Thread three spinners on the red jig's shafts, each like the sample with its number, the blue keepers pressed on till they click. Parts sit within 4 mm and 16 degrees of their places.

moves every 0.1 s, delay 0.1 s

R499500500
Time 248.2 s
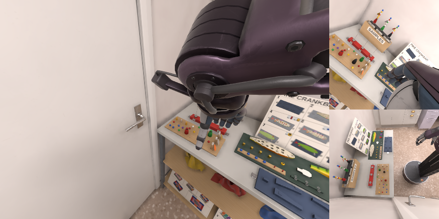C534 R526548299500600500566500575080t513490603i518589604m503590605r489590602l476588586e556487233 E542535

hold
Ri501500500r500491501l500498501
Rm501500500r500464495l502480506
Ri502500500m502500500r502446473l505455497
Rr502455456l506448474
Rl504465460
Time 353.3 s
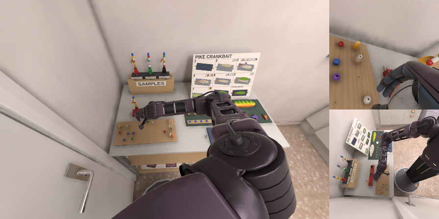C554 R467652340500600500424500565019t512523605i520555605m505555605r492534555l482533550e550590321 E466554

R498503498
R496508497
R495514497
R496518498
R497515498
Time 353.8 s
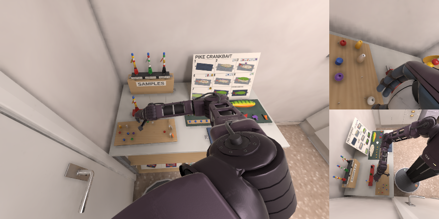C554 R466656340500600500424500565019t512523605i520555605m505555605r492534555l482533550e548592321 E466554

R499509499
R500504499
hold
hold
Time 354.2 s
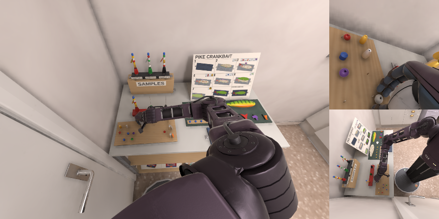C554 R466660340500600500424500565019t512523605i520555605m505555605r492534555l482533550e547594319 E466554

R499499499
Rt500507500i500495500m500495500
hold
Rt500507500i500494500m500495500
Rm500497500
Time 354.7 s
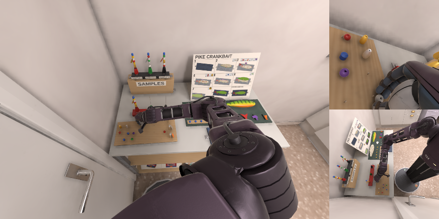C554 R465660340500600500424500565010t512528605i520551606m505551606r492534555l482533550e547594319 E466554

Rt501506498i499497499m500497499r500500499l500500499
Rm500498499r500500498l500500498
Rt501506498i499497499m500497499
Rr500500498
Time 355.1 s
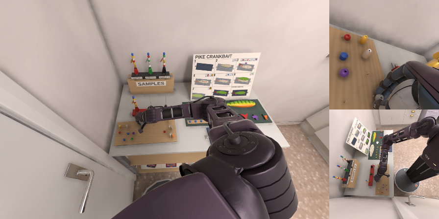C554 R465660340500600500424500565007t513531605i520550605m505550605r492534554l482533549e547594319 E466554

Rt500505499i500496499r500500498l500501499
R500499499l500501499
R500497499
R499493499
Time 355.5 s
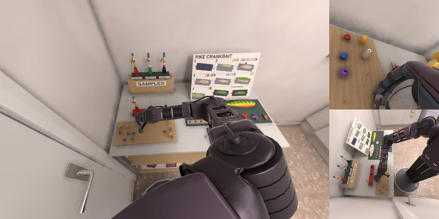C554 R466660340500600500424500565006t512530605i520549605m505549606r492534552l482534547e547594319 E466554

R499486499
R500472499
R500459499
R499450499e508477512
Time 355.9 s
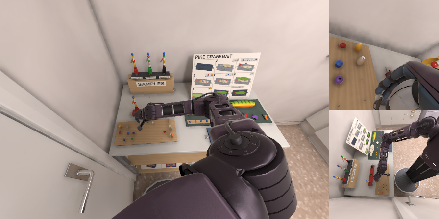C554 R466651340500600500424500565006t512530605i520549605m505549606r492534552l482534547e549591321 E466554

R500446500e506474513
R502445504e507472512
R506447510
R514458523
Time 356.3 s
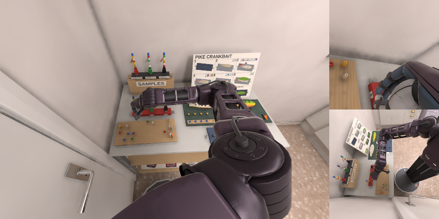C554 R466629341500600500424500565006t512531605i520549605m505549605r492534552l482534547e552581326 E466554

R521471535
R524483541
R522491539
R516497529
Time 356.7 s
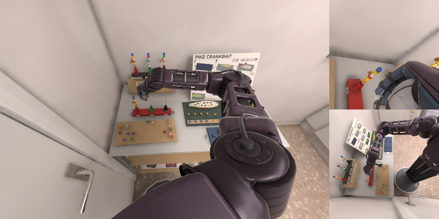C554 R475618356500600500424500565006t512531605i520549605m505549606r492534552l482534547e558572327 E466554

R510499517
R504499507
R501499501
hold
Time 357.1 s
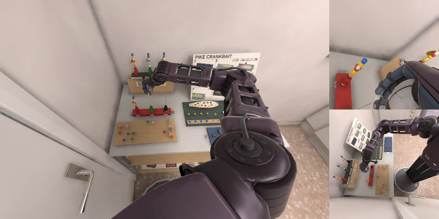C554 R479617363500600500424500564006t512531605i520549605m505549606r492534552l482534547e560570327 E466554

hold
hold
R500506499
R500511499
R500510498t502505499m500497499r500501499
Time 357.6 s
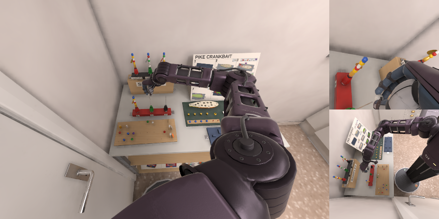C554 R479619363500600500424500565006t512531605i520549605m505549606r492534552l482534547e561570327 E466554

R500507498
R499506498
R499506499
R500508499
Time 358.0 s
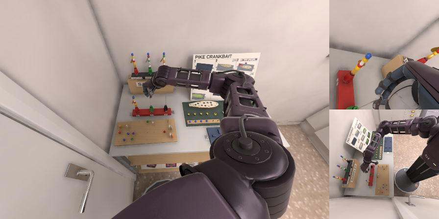C554 R479622363500600500424500565006t513530605i520549605m506549605r492535551l482534547e560572326 E466554

R500511499
R500517499
R499521499
R499518499
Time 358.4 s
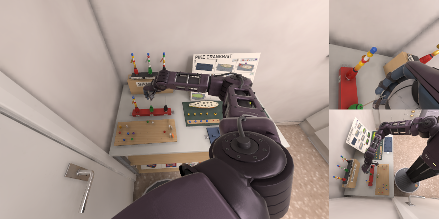C554 R479629363500600500424500565006t513530605i520549605m506549605r492535551l482534547e560574326 E466554

R499513499
R500506499
R500502499
hold
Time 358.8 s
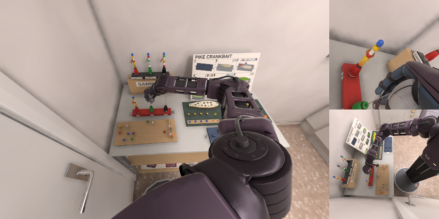C554 R479633363500600500424500565006t513530605i520549605m506549605r492535551l482534547e559576325 E466554

hold
Rt500504498i499498499m500499499
R500498499t500501500i500499500m500499500
R500496499t500499500i500501500m500501500
R499494499t500497500i500503500m500503500
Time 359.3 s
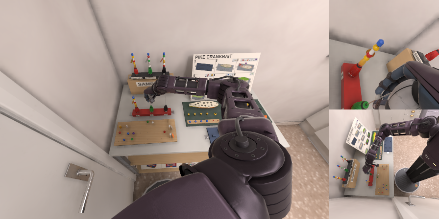C554 R479633363500600500424500565006t513530605i520549605m506549605r492535551l482534547e559576325 E466554

R499486498t500495500i500505500m500505500
R498476498t500493500i500508500m500507500r500500502l500500501e505487503
R492469493t500495500i500504500m500504500
R483470486
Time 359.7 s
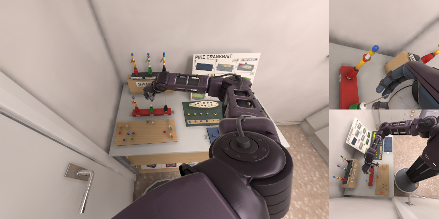C554 R479627363500600500424500565016t513525605i520554605m506554605r492535551l482534547e560573326 E466554

R472492478t500500499r500500502l500500501
R464517473l500500501
R462530471
R463534471r500499502l501499502
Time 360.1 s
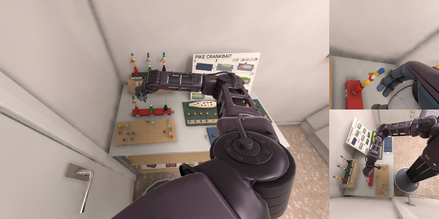C554 R468624355500600500424500565020t513523605i520556605m506556605r492535554l482534548e552575328 E466554

R464534472
R465535472e468525492
R468535475e470523490
R473533479e474521489
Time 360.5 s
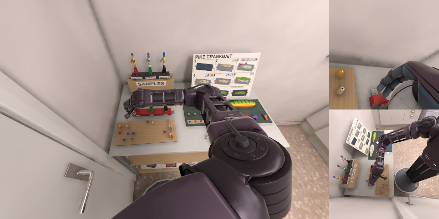C554 R453639343501600500424501565020t513523604i520556605m506556605r492534556l482533550e538587325 E466554

R482526485
R492517492
R498509496
hold
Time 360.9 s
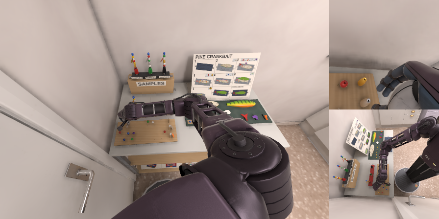C554 R445650337501600500424500565020t513523604i520556605m506556605r492534556l482533550e530594322 E466554

hold
hold
R498503499
R498508498
R498514497
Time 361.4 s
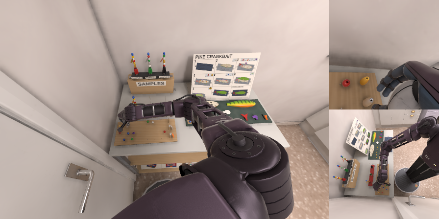C554 R445652337500600500424500565020t513523604i520556605m506556605r492534556l482533550e529595321 E466554

R498517497
R498514497500500501500
R499509499
hold
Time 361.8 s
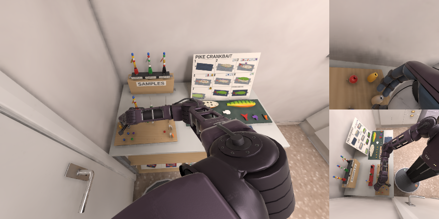C554 R444658336500600500424500565020t513523604i520556605m506556605r492534556l482533550e528598319 E466554

hold
hold
Rt500504500i500495500m500495500
hold
Rt500504500i500495500m500495500
